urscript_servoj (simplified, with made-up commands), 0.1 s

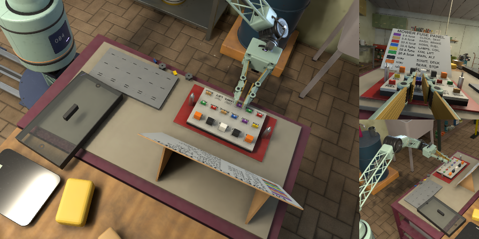R joints -15 71 58 -76 97 -49, 1021 -68 933, 1 -99 -10, -100 -1 0, 17. Torso joints 26. Base. Camera 1022 -716 1800, -16 47 -87, 89 44 8
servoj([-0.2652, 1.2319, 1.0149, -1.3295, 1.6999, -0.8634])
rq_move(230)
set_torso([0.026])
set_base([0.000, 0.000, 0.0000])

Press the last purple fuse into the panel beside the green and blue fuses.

servoj([-0.2653, 1.2377, 1.0131, -1.3293, 1.6980, -0.8593])
rq_move(255)
